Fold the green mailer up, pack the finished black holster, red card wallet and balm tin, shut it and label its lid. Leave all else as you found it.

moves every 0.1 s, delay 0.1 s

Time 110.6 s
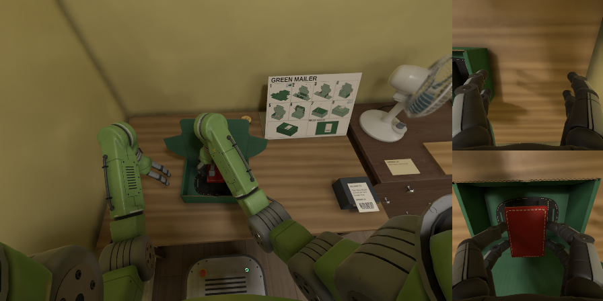C556 R491668342500600499400500501061t518460646i518537646m482538646r482460646e529632280 L427669333500600499400500501126t518574646i518426647m482426647r482574647e446626261

hold
R501519498
R501538498501500500500
R501540498
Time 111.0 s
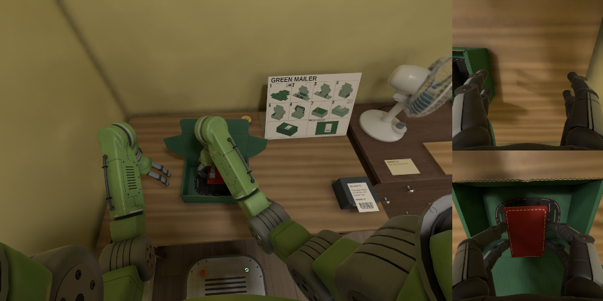C556 R491674341500600499400500501061t518460646i518537646m482538646r482460646e530633280 L427669333499600500400499501126t518574646i518426647m482426647r482574647e446626261

R500532499501501501500
R501526499
R501520499
R501510499
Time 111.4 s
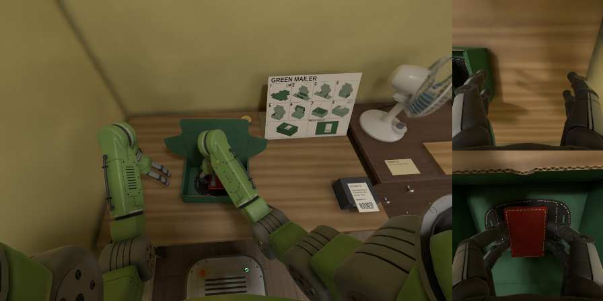C556 R491687341500600500400500502061t518460646i518537646m482538646r482460646e531637277 L427669333500600499400500501126t518574646i518426647m482426647r482574647e446626261

R500503499
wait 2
Rt500509499i500487498m500487498r500515498
Rt500503500i500495500m500495500r500505500
Rt500499500i500501500m500501500r500499500
Rt500499500i500501500m500501500r500499500
Rt500499500i500501500m500501500r500499500
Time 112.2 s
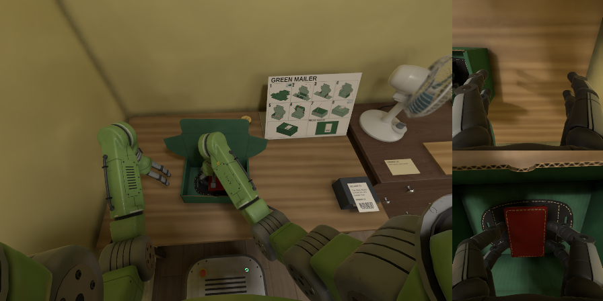C556 R490689341500600500400500502065t518458646i518539646m482540647r482458647e532637276 L427669333500600499400500501126t518574646i518426647m482426647r482574647e446626261

Rt500498500i500501500m500501500r500499500
Rt500495500i500506500m500506500r500495500
Rt500489500i500513500m500513500r500489500
Rt500489500i500514500m500514500r500487500
Rt500494500i500509500m500509500r500492500
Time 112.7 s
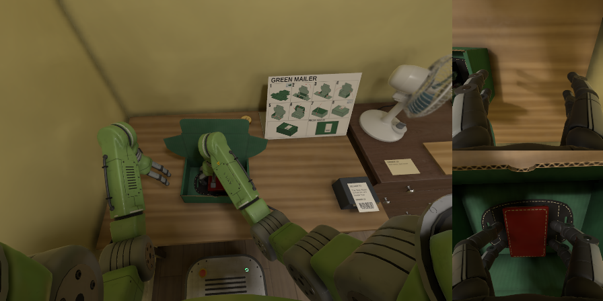C556 R490689341500600500400500502083t518449646i518548647m482549647r482450647e532637277 L427669333500600499400500501126t518574646i518426647m482426647r482574647e446626261

Rm500503500r500498500
hold
hold
hold
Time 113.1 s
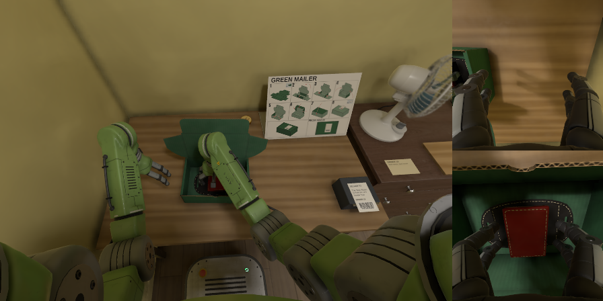C556 R490689341500600500400500502092t518446646i518554647m482555647r482446647e532637277 L427669333500600499400500501126t518574646i518426647m482426647r482574647e446626261

R501498499
R501488499
R501476499
R501462500
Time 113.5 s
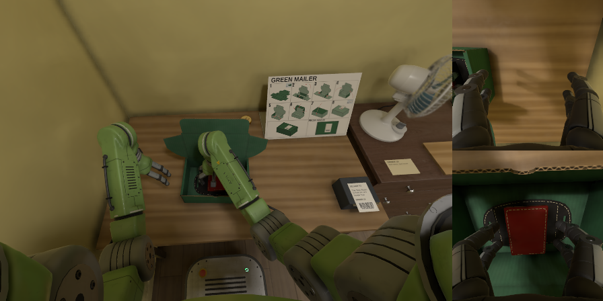C556 R491686341500600500400500502092t518446646i518554647m482555647r482446647e532637277 L427669333500600499400500501126t518574646i518426647m482426647r482574647e446626261

R503455498
R514461492500504500500
R527473486500509500500
R541484481499513500500
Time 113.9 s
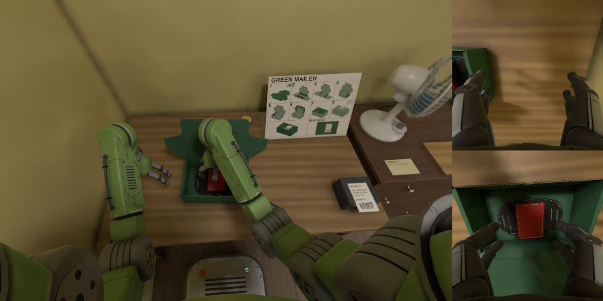C556 R494670339499600501400499506092t518446646i518554647m482555647r482446647e532635277 L427669333500600499400500501126t518574646i518426647m482426647r482574647e446626260

R550491479499515499500
R555495481499516499500
R555496485499516499500
R556496491499517499500
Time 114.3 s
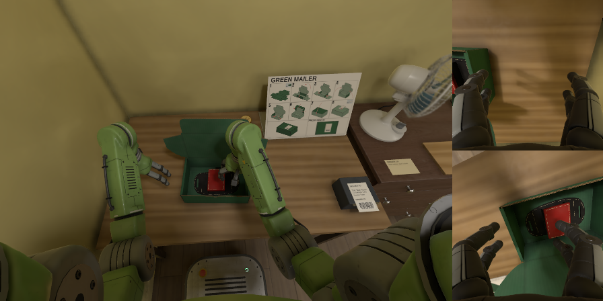C556 R515666332499600501404499527092t518446646i518554647m482555647r482446647e541632267 L427669333500600499400500501126t518574646i518426647m482426647r482574647e446626261

R556495498500517499500
R556495507500516499500
R554495516500516499500
R550495525500517499500
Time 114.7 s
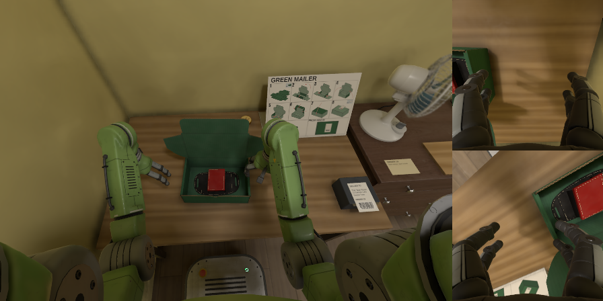C556 R538664333499600501413499549092t518446646i518554647m482555647r482446647e547630261 L427669333500600499400500501126t518574646i518426647m482426647r482574647e446626261

R545494532500517499500
R540494539500516499500
R535494544500516499500
R530495547500517499500
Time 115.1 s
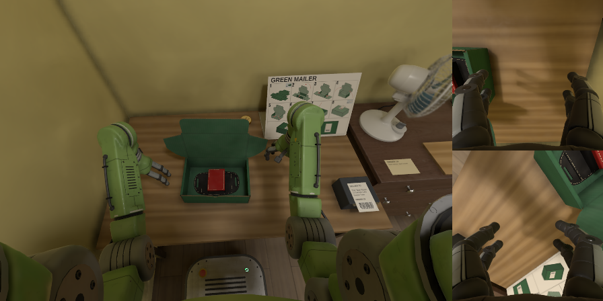C556 R556661347499600500427499568092t518446646i518554647m482555647r482446647e550627273 L427669333499600500400499501126t518574646i518426647m482426647r482574647e446626261

R525495545500516499500
R515495529501510499500
hold
R501499499
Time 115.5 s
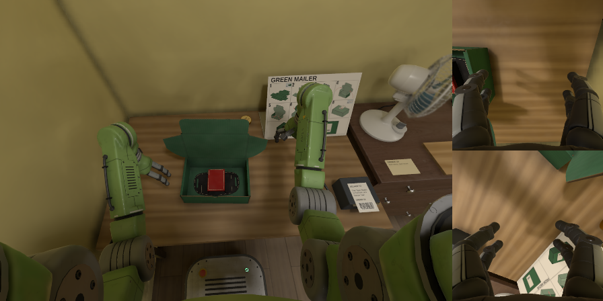C556 R564660362500600500441500581092t518446646i518554647m482555647r482446647e554624290 L427669332499600499400499501126t518574646i518426647m482426647r482574647e446626260

hold
hold
hold
hold
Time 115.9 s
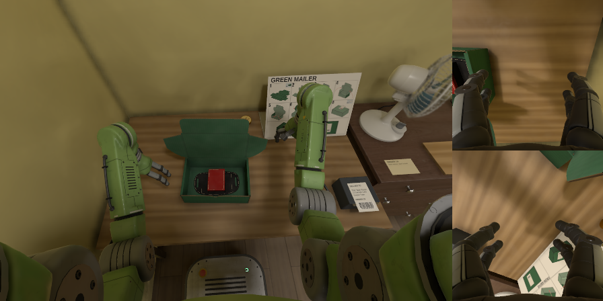C556 R564660362500600500441500581092t518446646i518554647m482555647r482446647e555624291 L427669333499600500400499501126t518574646i518426647m482426647r482574647e446626261

R499500500
hold
R499499499
hold
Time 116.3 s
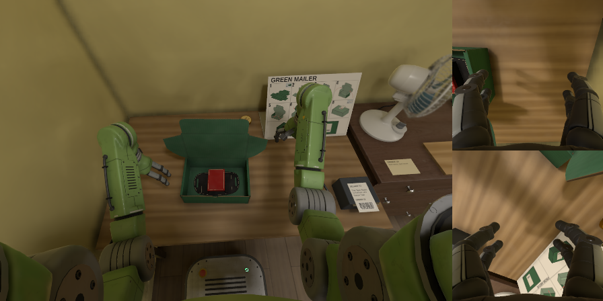C556 R564660362500600500441500580092t518446646i518554647m482555647r482446647e554625290 L427669333499600499400499501126t518574646i518426647m482426647r482574647e446626260

hold
hold
B503499503
B511495511
B523491522
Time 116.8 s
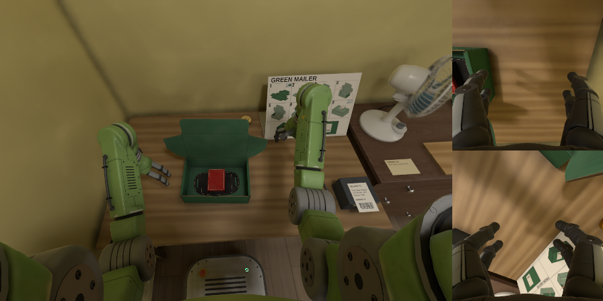C556 R564660363500600500441500580092t518446646i518554647m482555647r482446647e554625291 L427669333499600500400499501126t518574646i518426647m482426647r482574647e446626261

B534487533
B543484541
B548482545
B549482546
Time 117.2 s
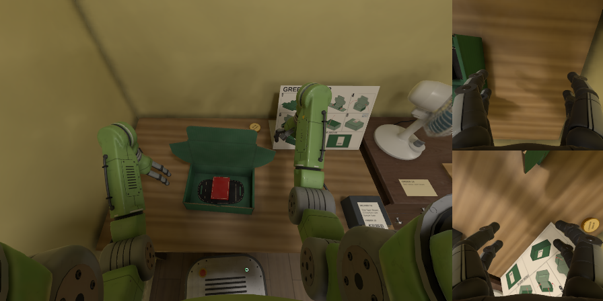C556 R564660363500600501441499580092t518446646i518554647m482555647r482446647e555625293 L427669334500600500400500501126t518574646i518426647m482426647r482574647e446626263

B545484543
R498497496 B538486537
B528490528
B516494516
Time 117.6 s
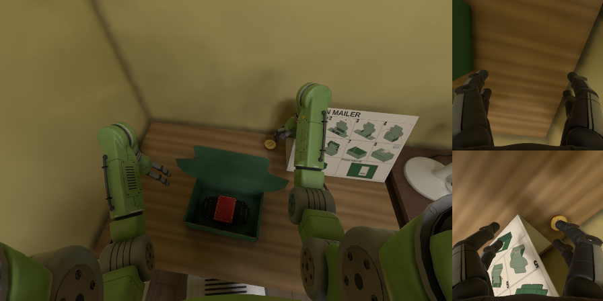C557 R564661362500600500441500580092t518446646i518554647m482555647r482446647e554624289 L427669332499600499400499501126t518574646i518426647m482426647r482574647e445626258

hold
hold
hold
hold
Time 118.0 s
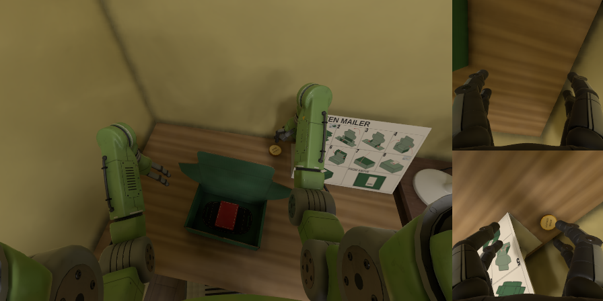C556 R564660362500600500441500580092t518446646i518554647m482555647r482446647e554625289 L427669332499600499400499501126t518574646i518426647m482426647r482574647e446626259

hold
hold
hold
hold
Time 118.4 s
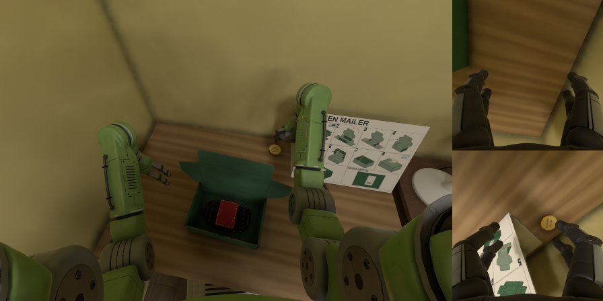C556 R564660363500600500441500580092t518446646i518554647m482555647r482446647e554625291 L427669333499600499400499501126t518574646i518426647m482426647r482574647e446626261

hold
hold
R488504515t500503500i500499500m500499500
R476510532t500507500i500493500m500493500r500507500e492494527
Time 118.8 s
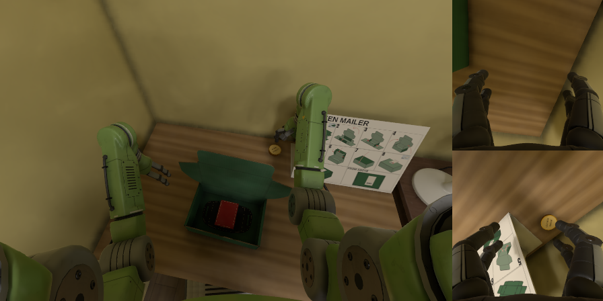C556 R564660362500600500441500580092t518446646i518554647m482555647r482446647e554625291 L427669333499600500400499501126t518574646i518426647m482426647r482574647e446626261

R474514540t500502500i500498500m500498500r500502500
R480517539t500502500i500496500m500497500r500503500
R499520530t500497500i500502500m500501500r500498500
R516521519m500501500r500499500
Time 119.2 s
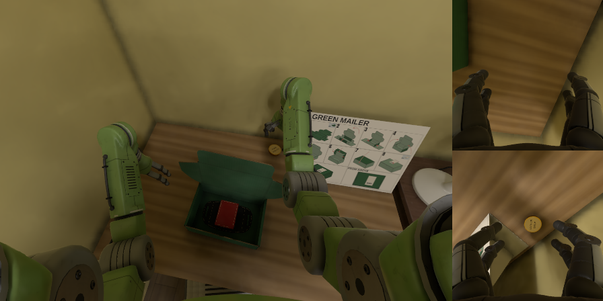C556 R555666377500600499441501580085t518450646i518551647m482551647r482449647e551621302 L427669333499600499400499501126t518574646i518426647m482426647r482574647e446626260

R517514508
hold
hold
hold
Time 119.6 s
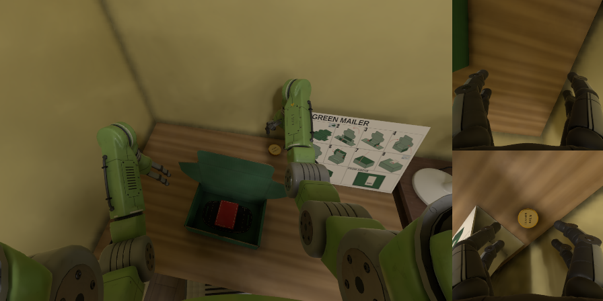C556 R559672383500600500441500581088t518448646i518552647m482552647r482449647e553620306 L427669332499600500400499501126t518574646i518426647m482426647r482574647e446626260

hold
hold
hold
hold
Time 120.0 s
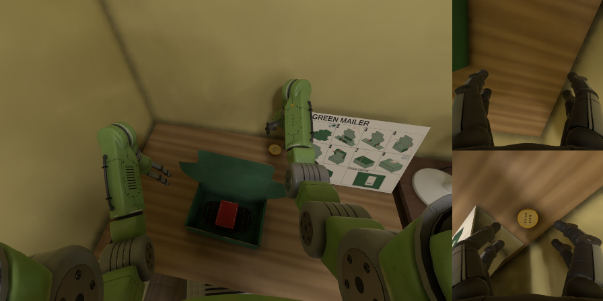C556 R560672383500600500441500580088t518448646i518552647m482552647r482449647e554620306 L427669332499600499400499501126t518574646i518426647m482426647r482574647e446626260

hold
R500520499t500506500i500495500m500496500r500504500
R500541500
R500546500i500495500m500496500r500504500
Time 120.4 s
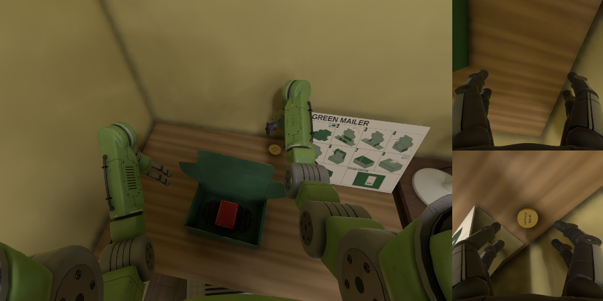C556 R560675383500600500441500580087t518449646i518551647m482551647r482449647e553620306 L427669333499600500400499501126t518574646i518426647m482426647r482574647e446626260

R500540500500500500500i500495500m500495500r500505500
R500534499i500495500
R500527499t500501500i500495500m500495500r500505500
R500515499t500502500i500495500m500495500r500505500
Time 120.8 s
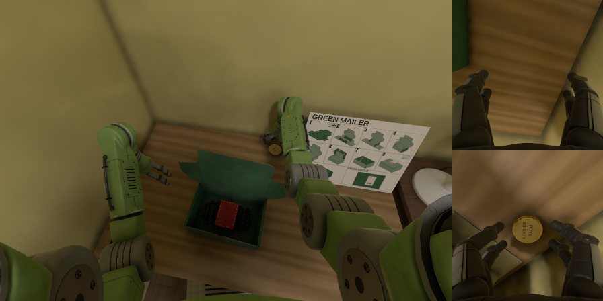C556 R560693383500600499441501580075t518454646i518545647m482546647r482455647e553621307 L427669332499600499400499501126t518574646i518426647m482426647r482574647e446626260

R500504499t500504500i500495500m500495500r500505500
Rt500504500i500495500m500495500r500505500
Rt500505500i500495500m500495500r500505500
Rt500505500i500495500m500495500r500505500
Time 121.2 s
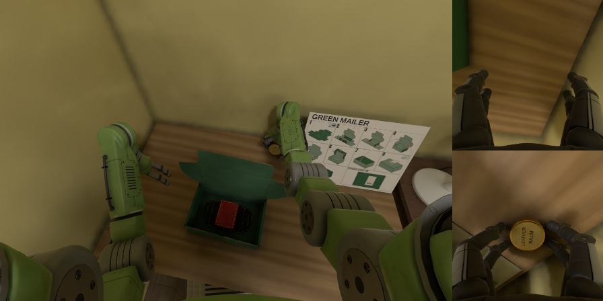C556 R560697383500600500441500580066t518457646i518539647m482540647r482460647e553621308 L427669332499600499400499501126t518574646i518426647m482426647r482574647e446626260

Rt500505500i500495500m500495500r500505500
Rt500505500i500495500m500495500r500505500
Rt500505500i500495500m500495500r500505500
Rt500505500i500495500m500495500r500505500
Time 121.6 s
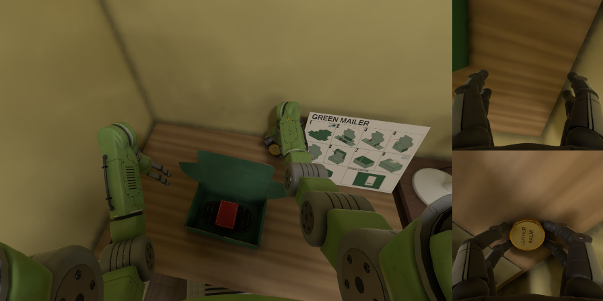C556 R560697383500600500441500580055t518463646i518534647m482535647r482466647e553621307 L427669332499600499400499501126t518574646i518426647m482426647r482574647e446626260

Rt500505500i500495500m500495500r500505500
Rt500505500i500499500m500495500r500501500
Rt500501500i500498499m500498499r500503499
Rt500510497i500483495m500483495r500518495
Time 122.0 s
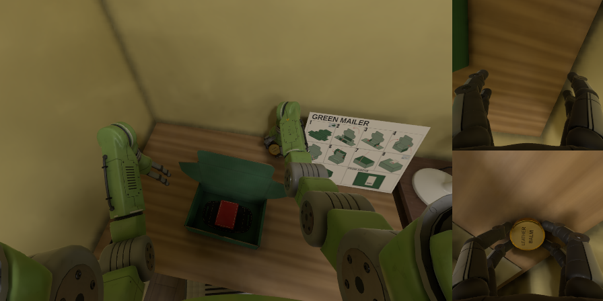C556 R560697383500600500441500580047t518468647i518531647m482531647r482468647e553621307 L427669332499600499400499501126t518574646i518426647m482426647r482574647e446626260

Rt500521494i500468489m500469489r500532489
Rt500528490i500460483m500461483r500541483
hold
Rr500539483
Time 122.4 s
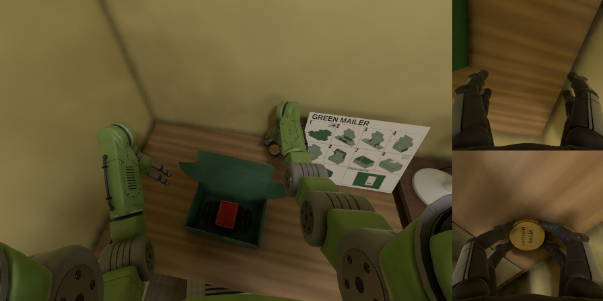C556 R560697383500600500441500580043t519470646i518529646m482528646r482470646e553621307 L427669332499600499400499501126t518574646i518426647m482426647r482574647e446626260

hold
R500498499 Lt500496500i500503500m500503500r500497500
R500490499 Lt500491500i500508500m500509500r500491500
R500480499 Lt500488500i500512500m500512500r500488500
R500467498 Lt500489500i500511499m500510499r500489499
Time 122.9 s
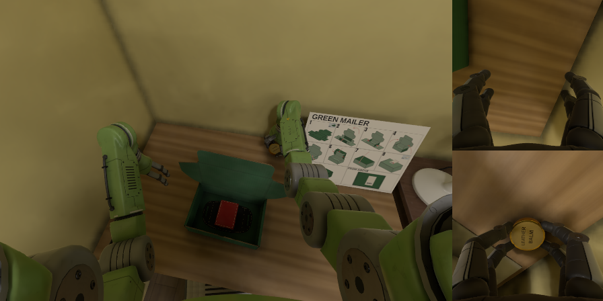C556 R560694383500600500441500580043t519470646i518529646m482528646r482471646e553621307 L427669332499600499400499501120t518568647i518432647m482432647r482568647e446626260

R500456499 Lt500492500i500511499m500510499r500490499
R500448499 Lt500494500i500511500m500511500r500489500
R499447497 Lt500496500i500513500m500512500r500488500
R496453485499498500500 Lt500495500i500513500m500512500r500488500
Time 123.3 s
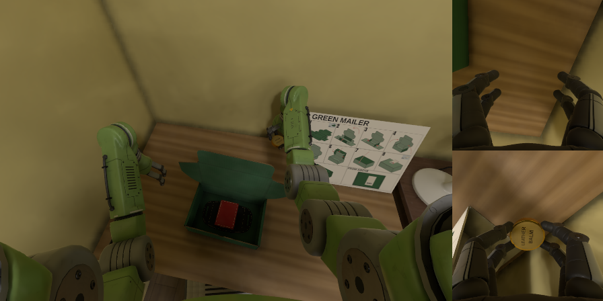C556 R560676383500600501441500580043t519470646i518529646m482528646r482471646e553621306 L427669332499600499400499501094t518557647i518446646m482445647r482554647e446626260

R496463472499496500500 Lt500493500i500512500m500512500r500488500
R505473461499494500500 Lt500492500i500512500m500512500r500488500
R516479455499494500500 Lt500491500i500512500m500512500r500488500
R525485453499494501500 Lt500491500i500512500m500512500r500488500
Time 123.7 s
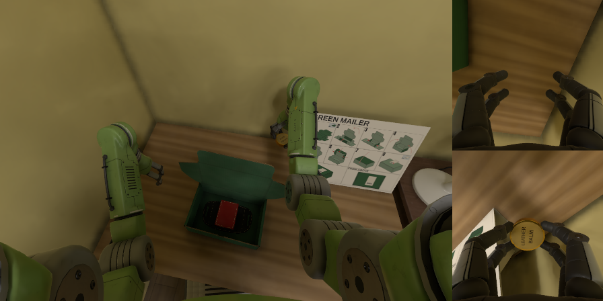C556 R561661371500600501436500576043t519470646i518529646m482528646r482471646e553622299 L427669332500600499400500501071t518549647i518461646m482460647r482540647e446626260

R529488455499493501500 Lt500491500i500512500m500512500r500488500
R532490456498493500500 Lt500490500i500512500m500512500r500488500
R531491459498494499500 Lt500488500i500512500m500512500r500488500
R520494473 Lt500488500i500512500m500512500r500488500
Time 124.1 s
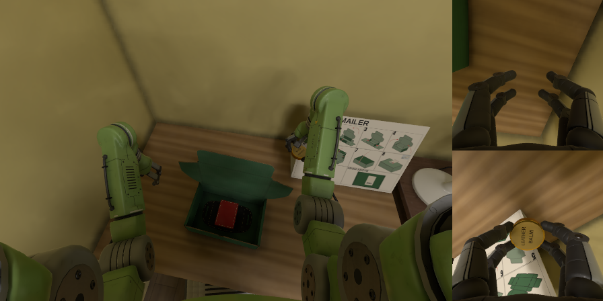C556 R572656353500600501429499570043t519470646i518529646m482528646r482471646e556623284 L427669333499600499400499501046t518537647i518475646m482474647r482526647e446626261

R508498489499498500500 Lt500488500i500505500m500507500r500495500
Lt500488500i500505500m500506500r500495500
R500500500 Lt500488500m500504500r500496500
Lt500494498i500511497m500511497r500488497
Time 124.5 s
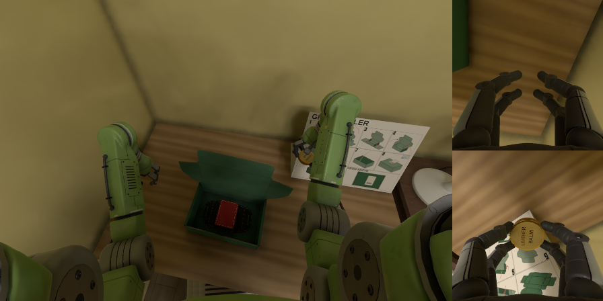C556 R576655348500600500427500568043t519470646i518529646m482528646r482471646e557621279 L427669333499600499400499501022t518521647i518484647m482483647r482518647e446626261

Lt500498500i500501500m500502500r500498500
Lt500497499i500503499m500503499r500497499
Lt500489497i500511495m500512495r500489495 B494503495
Lt500499501i500498501m500497501r500502501 B483509485
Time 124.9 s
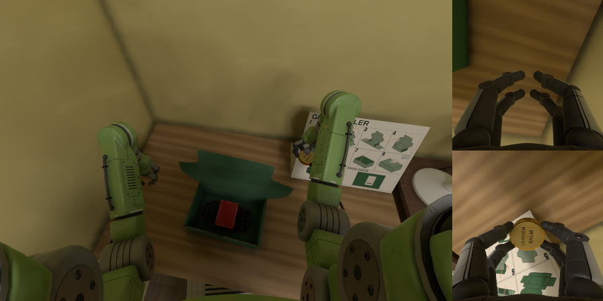C556 R576655348500600500427500568043t519470646i518529646m482528646r482471646e557621279 L427669333499600499400499501011t518516646i518488645m482489646r482512646e446626261

Lt500501502i500495502 B471516475
Lt500504502 B461522467
B453526460
B448529454
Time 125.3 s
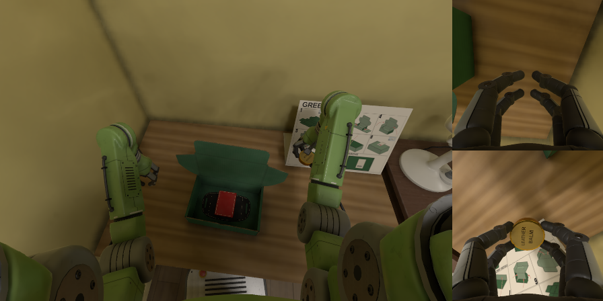C557 R576656347500600500427500568043t519470646i518529646m482528646r482471646e556620280 L426669331499600499400499501012t518514647i518486646m482486647r482513647e446626260

Lr500501500 B445531451
B445532452
B448530455
B454527459
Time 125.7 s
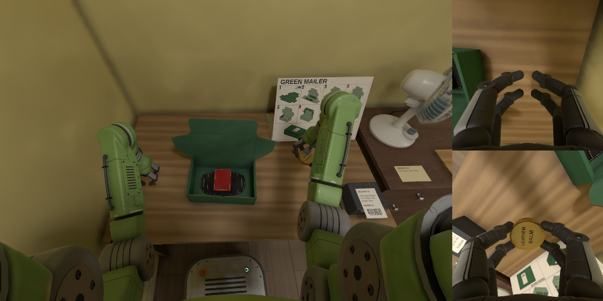C556 R576655349499600500427500568043t519470646i518529646m482528646r482471646e557621284 L427668333499600500400499501012t518514647i518486647m482486647r482514647e446626263

B462522466
B472516475
B483509485
Ri501461483m501463484r501539483
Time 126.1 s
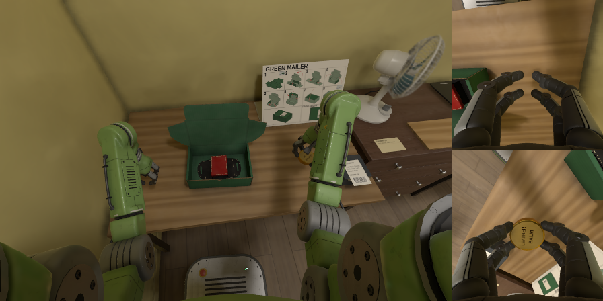C556 R576655349500600501427500568043t519470646i518529646m482528646r482471646e558621283 L427668334500600500400500501013t518514647i518486647m482486647r482514647e447626264

Ri501461483m501463484r501539483
Ri501461483m501463484r501539483
Ri501461483m501463484r501538483
Ri501461483m501463484r501538483
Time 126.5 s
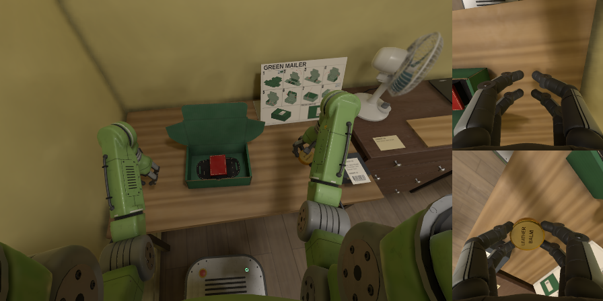C556 R576656348500600500427500568043t519470646i518529646m482528646r482471646e556621278 L427669332499600499400499501013t518514647i518486647m482486647r482514647e445626260

Ri501461483m501463484r501539483
Ri501461483m501463484r501538483
Ri501461483m501463484r501538483
Ri501461483m501463484r501538483
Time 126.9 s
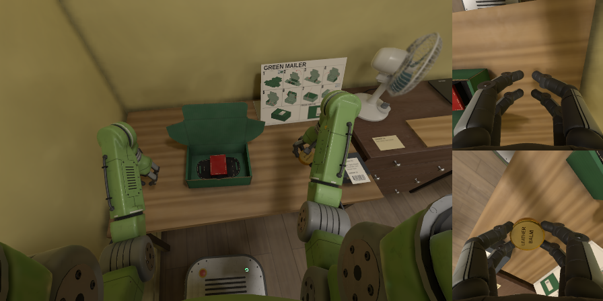C556 R576655348500600500427500568043t519470646i518529646m482528646r482471646e557621279 L427669333499600500400499501013t518514647i518486647m482486647r482514647e446626261

Ri501461483m502463484r501538483
R494500500i502461483m502463484r502538483
R476502501i502461483m502463484r502538483
R458505503500501500500i502461483m502463484r502538483e487500497
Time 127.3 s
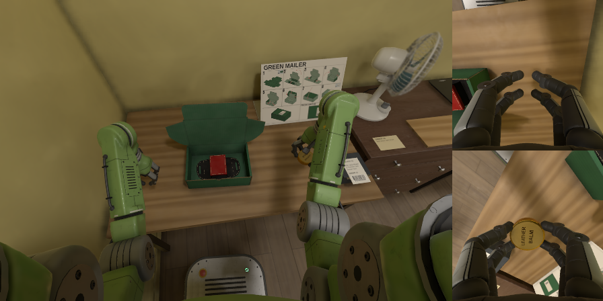C556 R574656348500600500427500568043t519470646i518529646m482528646r482471646e556621279 L427669333499600499400499501013t518514647i518486647m482486647r482514647e445626260

R450507504i502461483m502463484r502538483
R450507506500501500500i502461483m502463484r502538483
R451507506i502461483m502463484r502538483
R451507506501501501500i502461483m502463484r502538483
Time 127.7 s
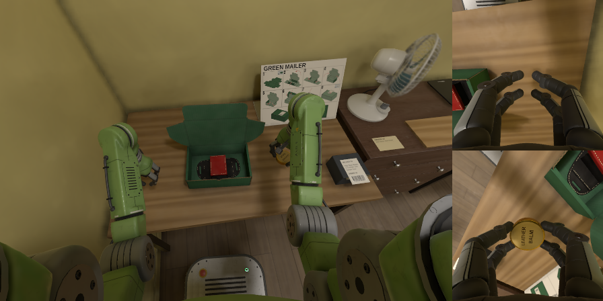C556 R554660351500600499428501569043t519470646i518529646m482528646r482471646e551623279 L427670333499600499400499501013t518514647i518486647m482486647r482514647e446626261

R451507505501501501500i502461483m502463484r502538483
R452506505i502461483m502463484r502538483
R452505505500501501500i502461483m502463484r502538483
R451506505i502461483m502463484r502538483
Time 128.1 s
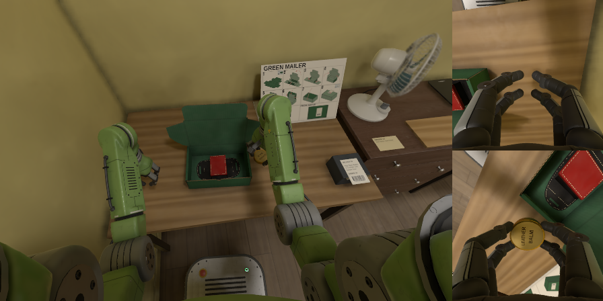C556 R532663354500600500429500570043t519470646i518529646m482528646r482471646e544626282 L427670333499600499400499501013t518514647i518486647m482486647r482514647e446626260

R451507505501501500500i502461483m502463484r502538483
R451507506501501500500i502461483m502463484r502538483
R452506506501501501500i502461483m502463484r502538483
R452506505t499526490i502461483m502463484r502538483
